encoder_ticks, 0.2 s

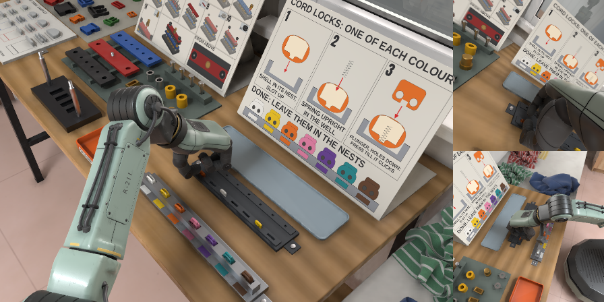R joints -17 24 91 -25 -87 40, 702 114 25, 0 0 -100, 88 -47 0, 0, tips 22 42 129, 24 71 131, 8 53 89, -13 48 79. Torso joints 585. Base. Camera 162 -255 713, 62 36 -70, 49 -87 -1
1854,2325,3078,1760,1056,2501,0,22,42,129,24,71,131,8,53,89,-13,48,79,585,0,0,2048

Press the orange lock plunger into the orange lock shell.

1854,2320,3066,1759,1072,2509,1,22,42,129,25,70,131,8,52,89,-13,48,79,585,0,0,2048
